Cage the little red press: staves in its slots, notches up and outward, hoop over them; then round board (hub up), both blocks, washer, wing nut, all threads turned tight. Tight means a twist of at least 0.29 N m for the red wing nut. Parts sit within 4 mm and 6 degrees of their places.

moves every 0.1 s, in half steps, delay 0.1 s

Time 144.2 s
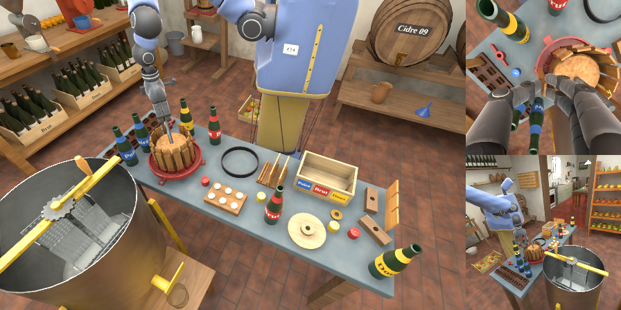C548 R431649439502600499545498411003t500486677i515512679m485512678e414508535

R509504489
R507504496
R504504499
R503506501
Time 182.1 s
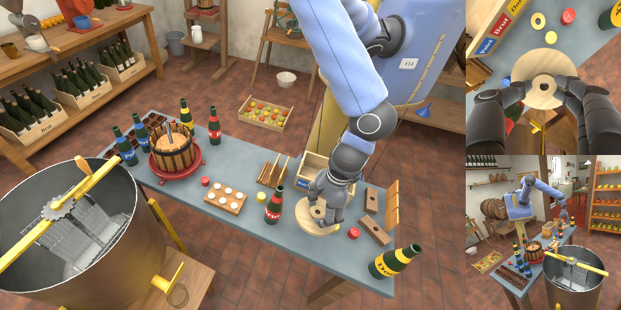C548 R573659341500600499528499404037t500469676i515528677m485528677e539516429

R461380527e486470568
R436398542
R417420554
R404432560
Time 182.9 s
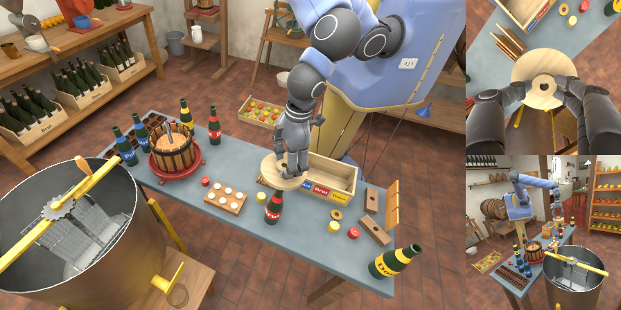C548 R539625361501600499528499404037t500469676i515528677m485528677e530505466

R387474574e496492560
R383478575e499494555
R383482573e500494546
R385486573e502494537
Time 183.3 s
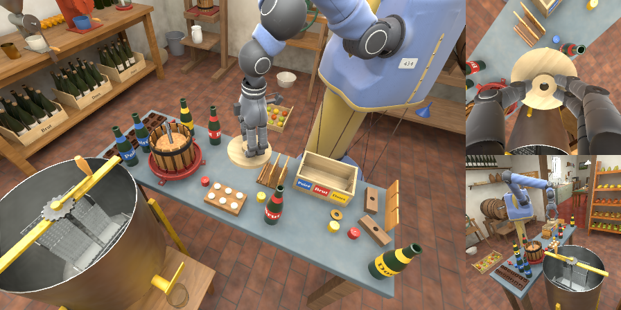C548 R513620376501600499528499404037t500469676i515528677m485528677e529503483

R383488575
R383490575e489512531
R383494575e486518523
R385500573
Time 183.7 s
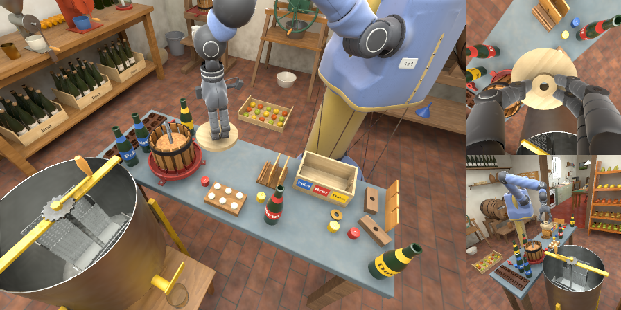C548 R484619393501600499528499404037t500469676i515528677m485528677e528504495

R385500573
R385502575
R390506571
R397510567
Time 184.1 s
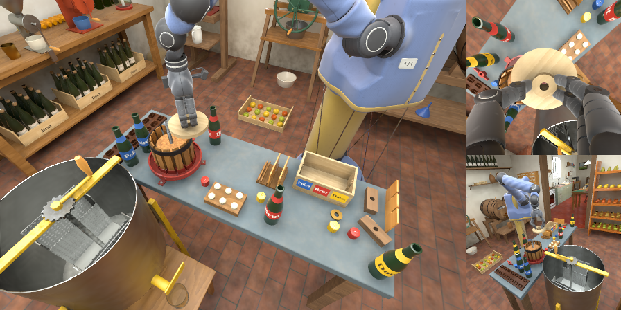C548 R462620407501600499528499404037t500469676i515528677m485528677e527505497

R410512559
R424514550
R445518537
R462522527
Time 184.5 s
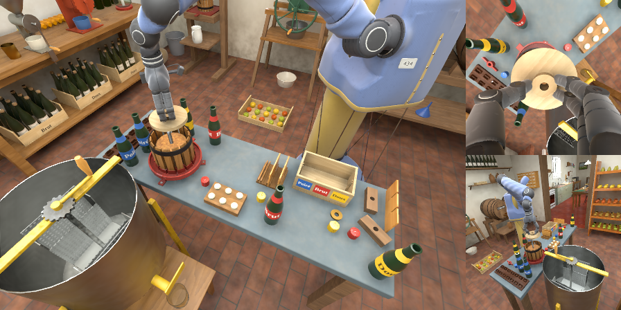C548 R443624418501600499528499404037t500469676i515528677m485528677e524509496

R482514514
R496500506
hold
hold
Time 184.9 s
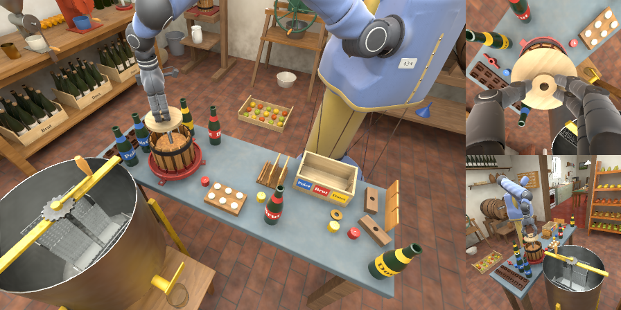C548 R439627420500600500528500404037t500469676i515528677m485528677e522511496

hold
hold
R505500503
R508500504
R505502503
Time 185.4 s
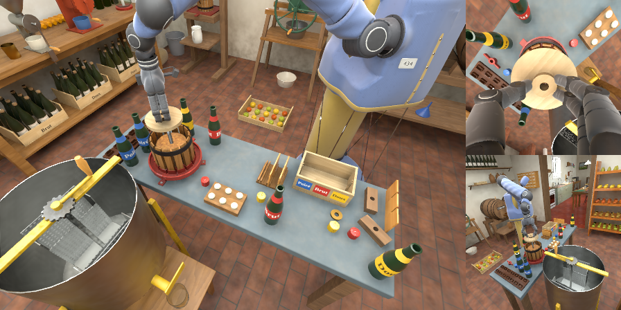C548 R439627420500600500528500404037t500469676i515528677m485528677e522511496

R503504503
R503510501
R503514501
R503520501e488516481
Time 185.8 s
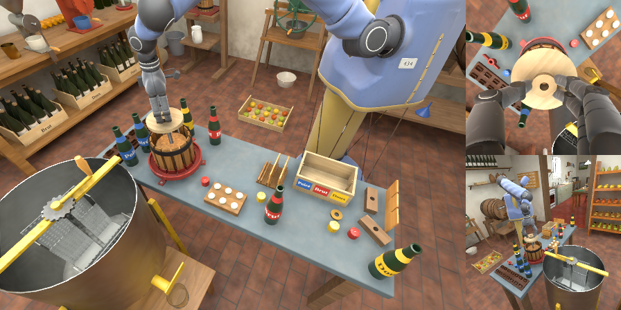C548 R440629421500600500528500404037t500469676i515528677m485528677e522512496

R503528503e486520483
R503538501e481530487
R503546501500500500500e476538491
R503550501
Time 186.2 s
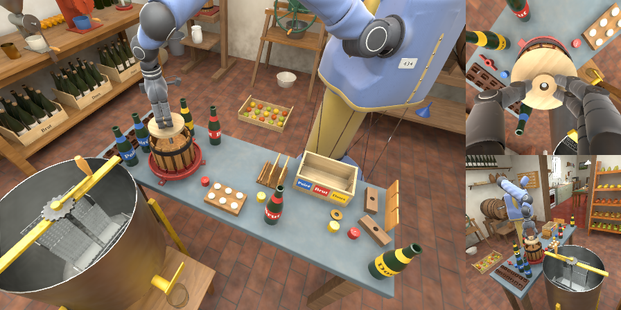C548 R440636421500600500528500404037t500469676i515528677m485528677e520515496

R503552501
R503552501
R503548503
R504542501
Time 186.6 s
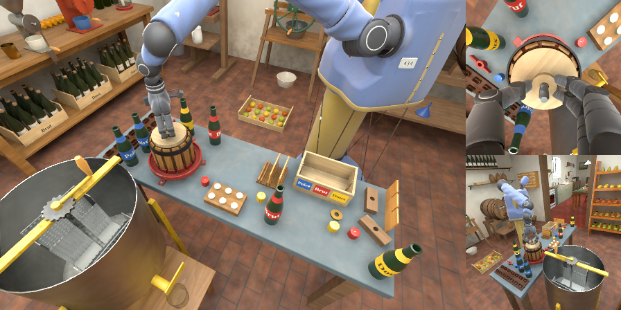C548 R440649421500600500528500404037t500469676i515528677m485528677e516522496

R503534501
R503522503
R503510501
R503500501
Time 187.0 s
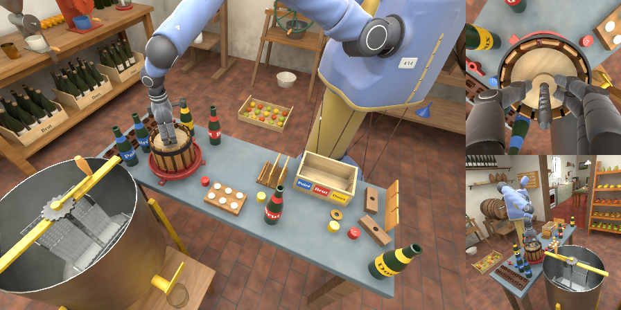C548 R440657421500600500528500404037t500469676i515528677m485528677e514526496

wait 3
Rt500507499i500495499m500494499
Rt500500501i500499500m500499500
Rt500498500i500502500m500502500
Rt500497500i500503500m500503500
Rt500497500i500504500m500504500
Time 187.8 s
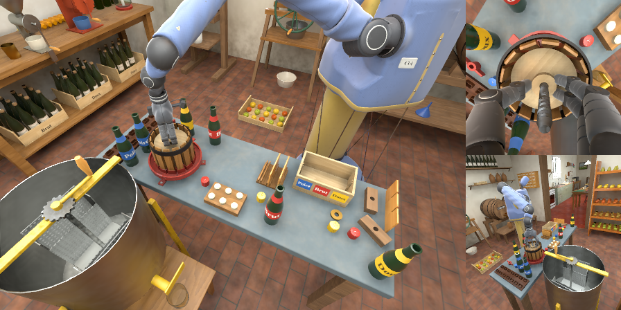C548 R440657421500600500528500404041t500466677i515530678m485530678e514526496

Rt500492500i500509500m500509500
Rt500488500i500510500m500513500
Rt500488499i500509500m500513500
Rt500495500i500507500m500511500
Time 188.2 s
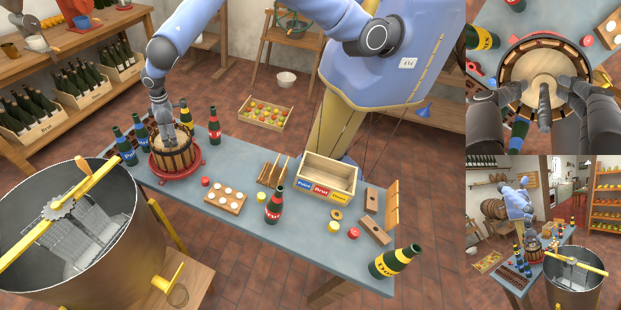C548 R440657421500600500528500404061t500456676i515539678m485541677e514526496

Rt500501500i500505500
R503486501i500504501
R503462501i500503501m500502501
R503442501i500499500m500497500
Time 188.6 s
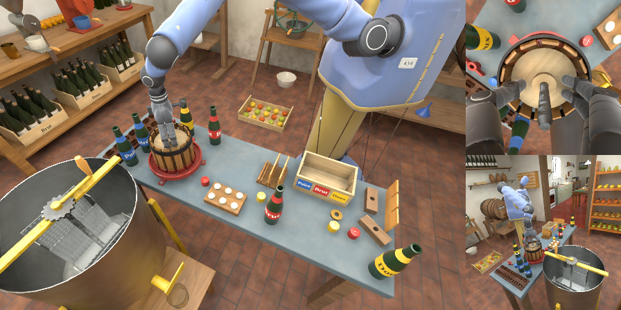C548 R440656421500600500528500404067t500456676i515544678m485547678e514526496

R503434501m500495500
R501450502m500495500
R501476502
Ri500499500
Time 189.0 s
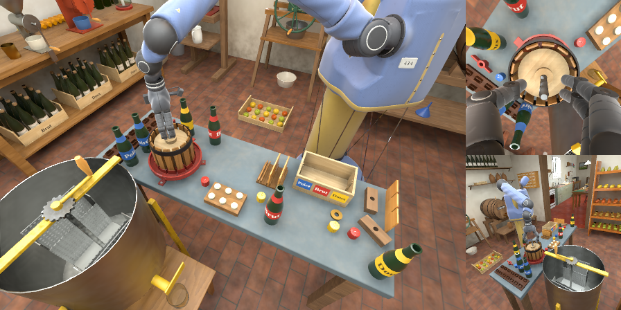C548 R440645421500600500528500404064t500457676i515543678m485543678e517520497

Rm500499500
hold
R503482503t500505500i500495500m500495500
R503460503
